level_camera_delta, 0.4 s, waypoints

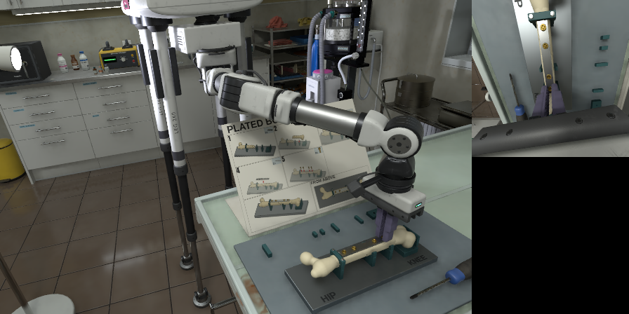R 283 464 520, 0 100 0, -47 0 88, 7. Base. Camera 552, -3 45 89, 100 7 0

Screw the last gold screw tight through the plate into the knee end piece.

R500499500500500500515
